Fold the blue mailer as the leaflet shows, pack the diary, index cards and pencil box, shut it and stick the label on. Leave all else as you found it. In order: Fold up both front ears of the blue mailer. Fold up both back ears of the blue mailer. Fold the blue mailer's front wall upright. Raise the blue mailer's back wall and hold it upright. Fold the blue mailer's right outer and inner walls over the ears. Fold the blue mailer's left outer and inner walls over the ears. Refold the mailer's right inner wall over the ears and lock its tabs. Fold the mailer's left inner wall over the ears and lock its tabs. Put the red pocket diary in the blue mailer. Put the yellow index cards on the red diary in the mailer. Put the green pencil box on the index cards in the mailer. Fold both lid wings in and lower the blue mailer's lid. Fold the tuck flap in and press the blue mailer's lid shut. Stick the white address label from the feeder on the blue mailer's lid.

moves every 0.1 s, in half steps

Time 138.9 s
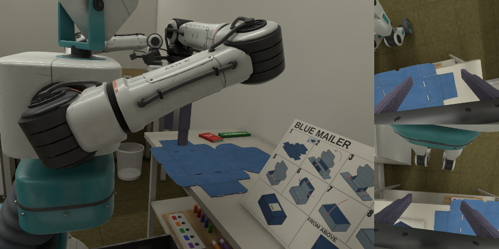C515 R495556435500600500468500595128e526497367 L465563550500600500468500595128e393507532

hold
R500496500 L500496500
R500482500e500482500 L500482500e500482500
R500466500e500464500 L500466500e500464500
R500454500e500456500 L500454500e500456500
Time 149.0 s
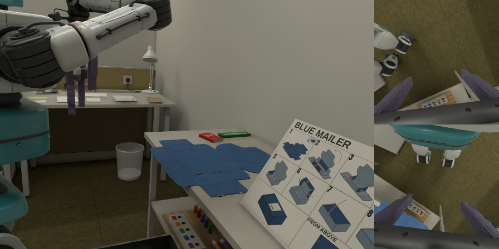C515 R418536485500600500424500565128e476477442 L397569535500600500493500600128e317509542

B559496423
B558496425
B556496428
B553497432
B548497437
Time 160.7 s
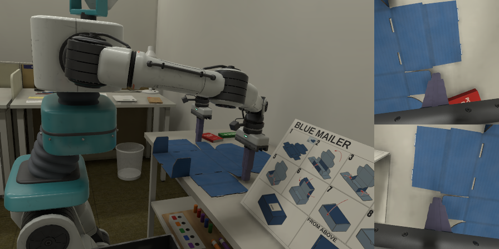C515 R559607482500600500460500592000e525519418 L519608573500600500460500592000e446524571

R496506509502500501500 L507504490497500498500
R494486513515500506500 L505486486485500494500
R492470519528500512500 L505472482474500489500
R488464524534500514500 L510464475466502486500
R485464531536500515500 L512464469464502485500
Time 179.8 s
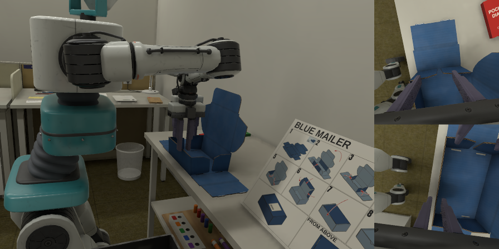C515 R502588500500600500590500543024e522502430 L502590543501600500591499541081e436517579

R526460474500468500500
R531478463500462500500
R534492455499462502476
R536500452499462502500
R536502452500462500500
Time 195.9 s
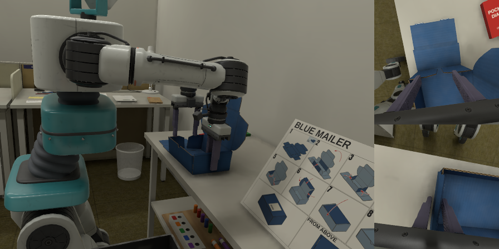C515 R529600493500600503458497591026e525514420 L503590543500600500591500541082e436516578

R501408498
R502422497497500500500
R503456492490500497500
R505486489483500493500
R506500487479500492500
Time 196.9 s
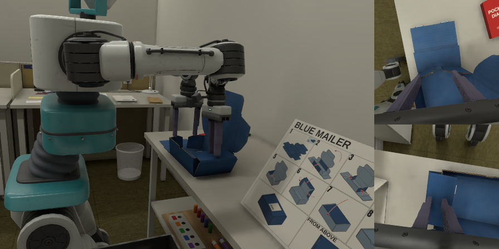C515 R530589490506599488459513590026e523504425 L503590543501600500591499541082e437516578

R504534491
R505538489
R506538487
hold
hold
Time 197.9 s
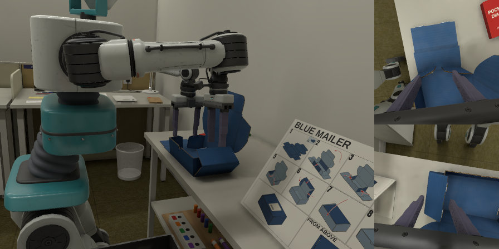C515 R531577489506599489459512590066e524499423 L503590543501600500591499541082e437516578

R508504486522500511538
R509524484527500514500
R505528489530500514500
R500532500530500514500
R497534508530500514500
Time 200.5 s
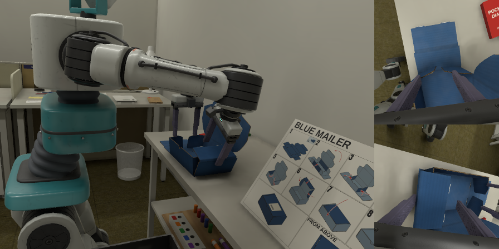C515 R528588495481590540462456581104e527517395 L503590543500600500591500541082e436516578

R498502506
R496504509
R493502517498500499484
R494504513486500492500
R498510503474498489496
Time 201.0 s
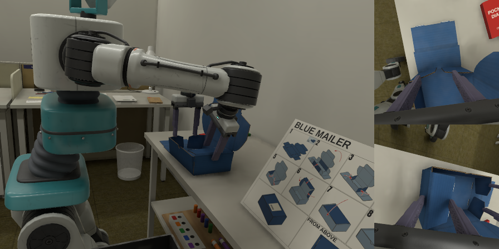C515 R527590497485593533461463584060e527515400 L503590543500600500591500541082e437516578

R501514498469498485500
R503514495467500484491
R505512493467500484500
R506512492470500486500
R505524493480500491500
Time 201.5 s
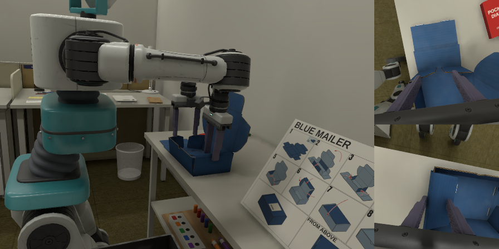C515 R528593496498600505458495590051e526509418 L503590543500600500591500541082e437516578

R502536497491500496500
R501542498
R500538500
R500534500
R500530500498500499486
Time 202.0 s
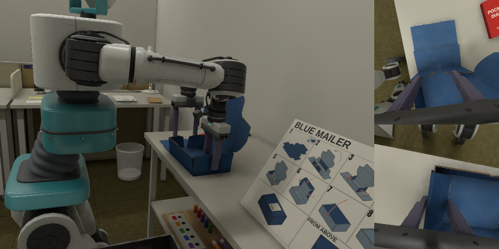C515 R528603495498600502458497591051e524514422 L503590543501600500591500541082e437516578

R503520495
R506508492500500500474
R506500487
R504498491502500501490
R506498487500500500490
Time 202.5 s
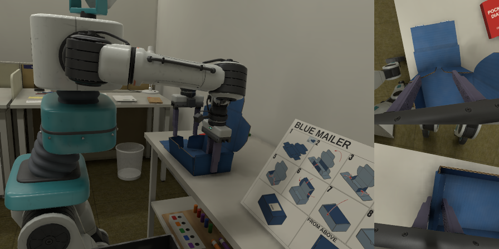C515 R529605493499600502458497591025e525515420 L503590543501600500591499541082e436516578

R506500487500500500490
R505500489500500500490
R505500493500500500490
R503498495500500500490
R502498497500500500490
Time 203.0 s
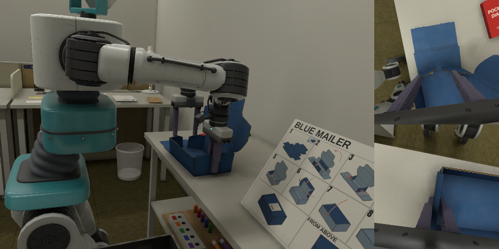C515 R530605491499600502458497590016e525515418 L503590543501600500591500541082e436516578

R501500498500500500491
R502500501500500500492
R502500501500500500493
R500498503500500500493
R499498502502500501494
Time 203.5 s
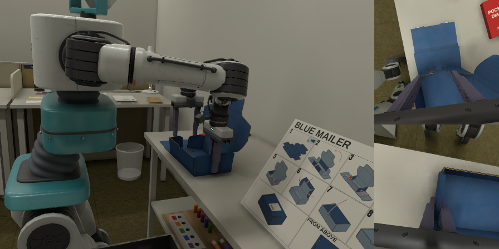C515 R530605491499600501458499591010e525515418 L503590543500600500591500541081e437516578

R498498503502500501495
R499498504502500501495
R499498504503500502495
R499500504
R498504506
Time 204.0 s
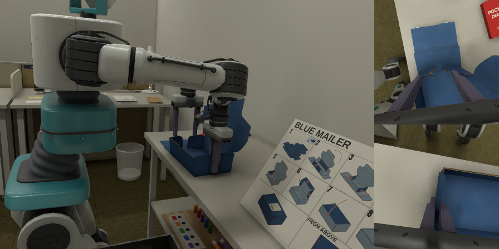C515 R530605491500600500458500591008e525515419 L503590544500600500591500541081e436516578

R499510504
R499516504
R499524504
R500530503
R500536503
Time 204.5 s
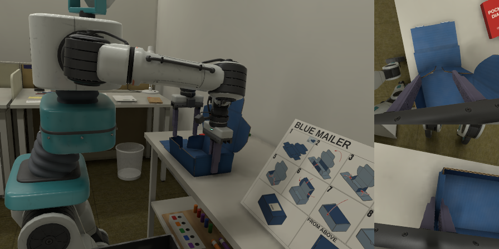C515 R530605491500600500457500591008e525515420 L503590543501600500591499541082e437516578

R500538503
R499536502
R499526502e501506498
R499516502503500502517
R498514503
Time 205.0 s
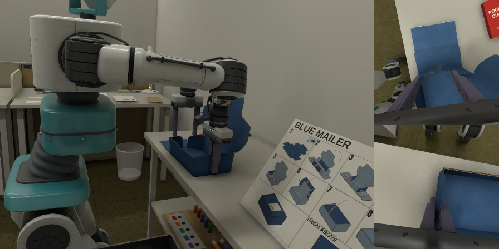C515 R531606491500600501458500591008e525514420 L502590543500600500591500541081e436516578

hold
hold
hold
hold
R502492497 L503506500
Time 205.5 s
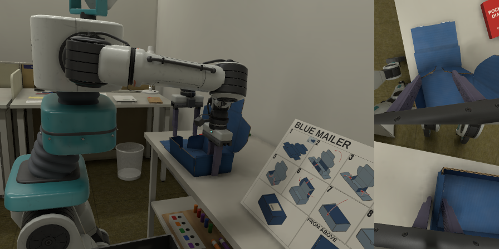C515 R530607491499600502457498590026e525515419 L503590543500600500591500541082e436516579

R501454498 L502506501
R502416501
R502408501
R502422497
R503454492492500497500
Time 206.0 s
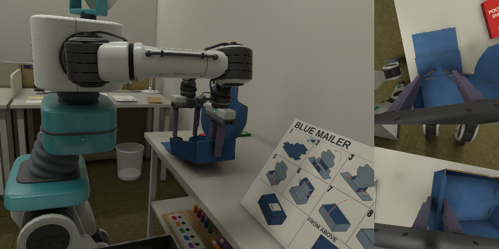C515 R530589491499600502457498590026e526506416 L503591543500600500591500541082e436517578

R506484487483500493500
R508500486477500491500
R508504486480500491500
R505514489489500495500
R502522494497500498500
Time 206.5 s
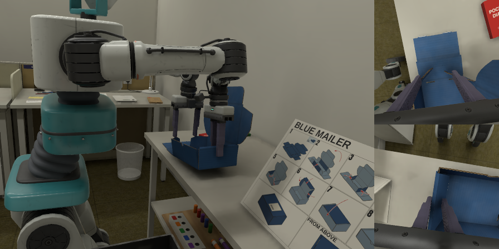C515 R532589487506599487458515590026e524503424 L503591543500600500591500541082e437517578

R502526497
R501522498
R500518497
R500514497
R500508500
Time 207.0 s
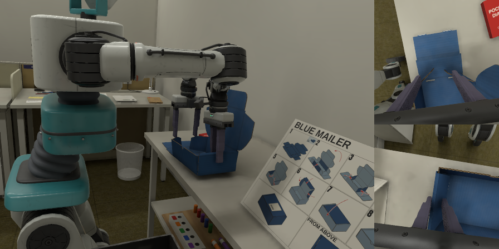C515 R532594487506599487458514590026e524506423 L503591543500600500591500541082e437517578

hold
hold
hold
R498476503 L499478504500496500500
R497454508 L497456510500488500500
R495466511508500503500 L493458520500478500500
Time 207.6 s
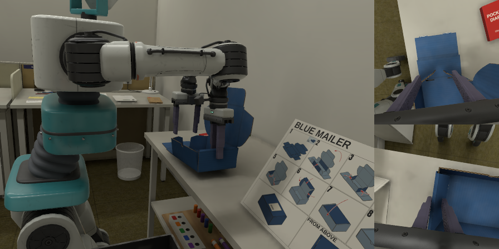C515 R532589488506599487458514590026e524504424 L503586544500600500589500545082e436515579

R492494514516500509500 L488476528500468500460
R494508515520500509500 L487490532500464500460
R494512515519500508500 L486498537500462500460
R496534509513500506500 L485500538500462500460
R498552503505500503491 L485500538500462500460
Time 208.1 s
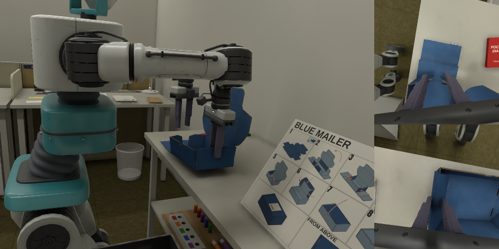C515 R530591491499600502457498590026e526507417 L499583554501600500569500572042e429514582

R500538500 L485502536499462502460e480492508
R500512500 L485502536500464500460
L486500537500464500460
R500500500498500499492 L485500536500464500477
L486502537500462500500
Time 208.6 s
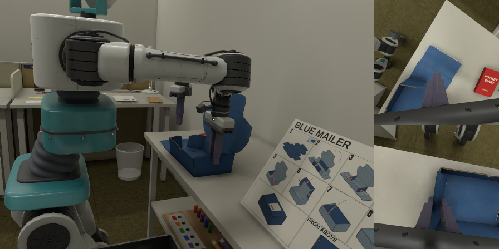C515 R530596491499600502458498590019e526510417 L495583564500600499540500592000e422513584

L486506537500462500500
L486510537502464501500
R500500500501500498492 L487516535502464501500
L490520532500464500500
L490522532500462500500
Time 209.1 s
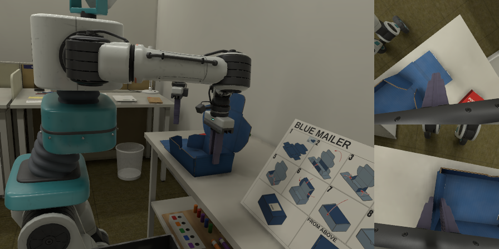C515 R530596491499600502458498590016e526510417 L491586573500600500505500600000e417514586

L492526529500462500500
R500500500500500500493 L493530524500464500500
L494532523500464500500
R500500500500500500492 L496534519500464500500
L497538515500466500500e500506500
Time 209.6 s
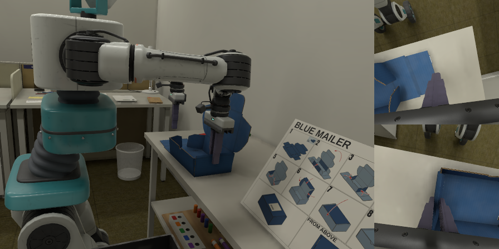C515 R530596491499600502457498590014e526510417 L489594580500600500469500595000e415517586

L497538508500474500500
L499522504501486498500
hold
L500500500500500500500
hold
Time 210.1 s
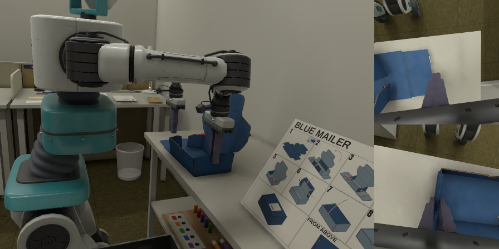C515 R530596491499600502457498590012e526510417 L489600582500600500457500590000e415518586

R500500500502500501500 L501500498
hold
R500498500502500501492
hold
L498498499
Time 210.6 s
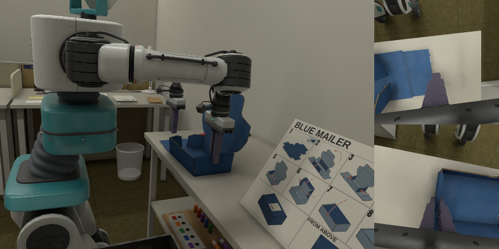C515 R530596491499600502457497590009e526510417 L489600581500600500457500590000e415518586

hold
R500500500500500500497
hold
R500500500500500500497 L500500500
R500500500501500498497
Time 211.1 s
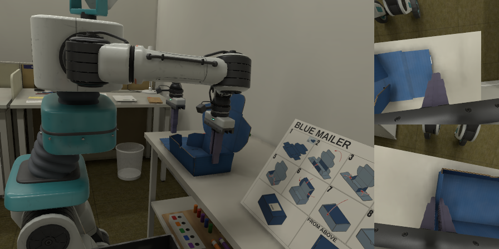C515 R530596491499600502457498590008e526510417 L489600581500600500457500590000e415518586

R500500500501500498497
hold
hold
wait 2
R499500502 L500500500500542500540
R500500503498500499500 L500500500500586500540
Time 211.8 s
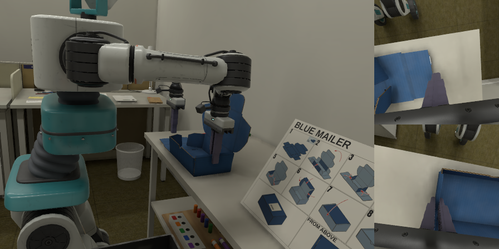C515 R530596491499600502457498590008e526510417 L489600581500600500469500595000e415518586

R500500503 L500500500500602500540
R499500502498500499500 L500500500501602498540e502492501
R499502502498500499500 L500500500501602498540
R499502502498500499500 L500498500503604500532
R500502500498500499500 L500500500502602501500
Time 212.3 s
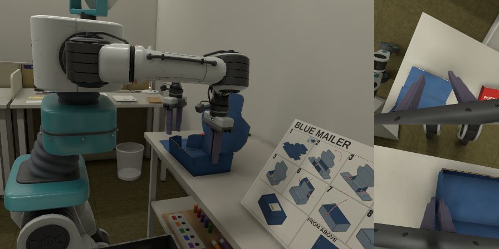C515 R530596492500600500457500590008e525510419 L489600581501600500554500584062e415517586

R500502500 L503500495500594500500
L514498470500560500500
L524496441
L531494429e539498491
L531494429500500500500e542496488
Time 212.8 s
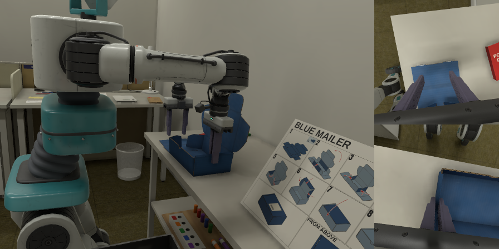C515 R530596492500600499457501590008e525510420 L493599570500600500590500543066e421518584

L531494429
L528496429
L530498430
L531500431500500500506
L533500433
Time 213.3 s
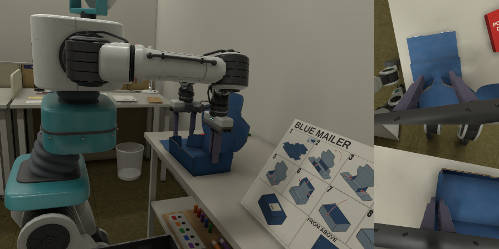C515 R530596492500600499457501590008e525510420 L502598551500600500590500543066e433519580

L532500434500500500526
L527500441e545498475
L524500449498500499537
L520498458
L515498469
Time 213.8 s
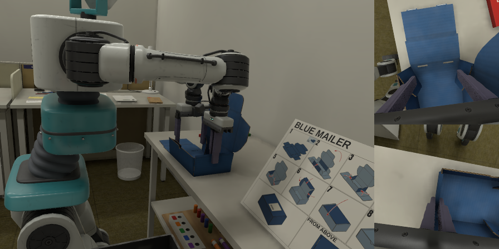C515 R530596491500600499457501590008e525510419 L509598537500600500590500543108e445520573

L507500483
L501500498500500500491
L491500520
L481502541
L477502550
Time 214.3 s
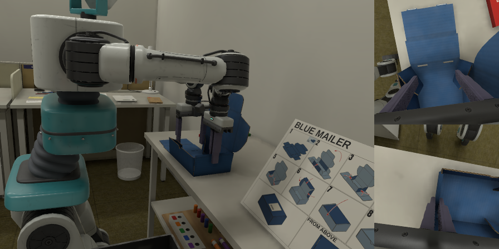C515 R530596492500600499457501590008e525510420 L508598538500600500590499543099e443520574

L478500548
L479500547
L478500545
L472500556
L471500562
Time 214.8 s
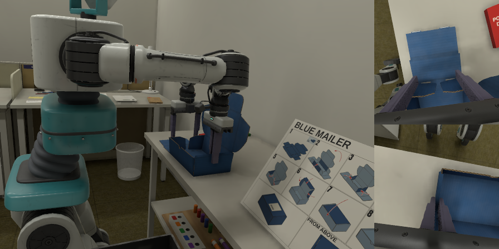C515 R530596492500600499457501590008e525510420 L501598552501600500590499543099e432519580

L481500541
L495500514
hold
hold
L484506533500500500491e479490509
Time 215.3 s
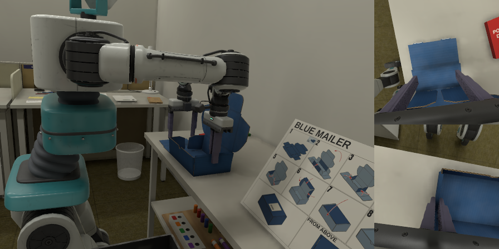C515 R530596492500600499457501590008e525510420 L499598557500600500590500543099e429519582

L468512566
L462514581
L462514581
L467512575500500500491
L472510561502492501500
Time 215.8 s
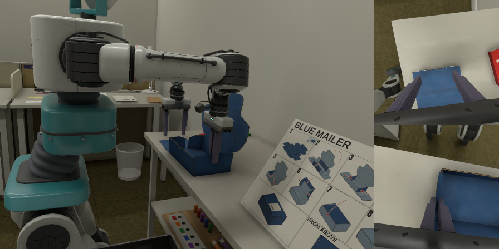C515 R530596492500600499457501590008e525510419 L490601577501600500591500543081e416518585

L482506536502456501491
L495502511500418500500
L500500503500400500491e500498500
L500500500500398500500
L501500498500398500491
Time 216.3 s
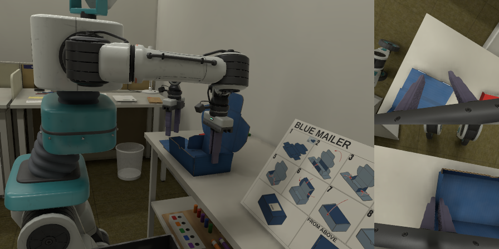C515 R530596492500600499457501590008e525510420 L487602582501600500540500592063e414518586

L500500500499398502500
L500500500499398502491e500498500
L500500500500404500500
L501500498500440500491
hold
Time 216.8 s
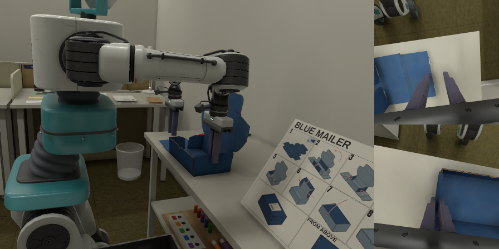C515 R530597492500600499457501590008e525510420 L487602582500600500458500591036e414519586

L500500500500498500491
L500500500500500500500
L500500500500500500491
hold
L500500500500500500492
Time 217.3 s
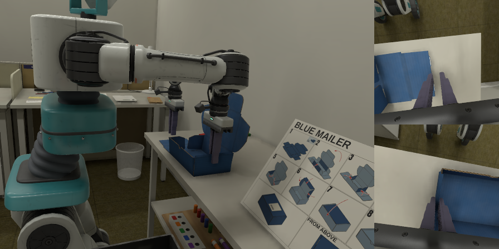C515 R530597492500600499457501590008e525510420 L487602582500600500457500590018e414519586

hold
L502500501500500500496
hold
L500502500500500500495
L498514499
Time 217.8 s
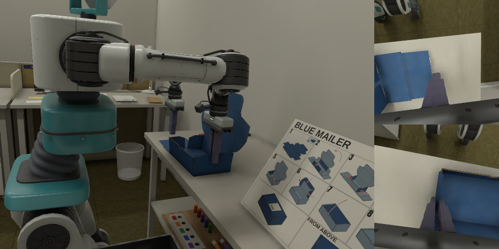C515 R530597492500600499457501590008e525510420 L487602582500600500457500590000e414519586

L497530500
L497534500
L500528500
L505516493
L508504486
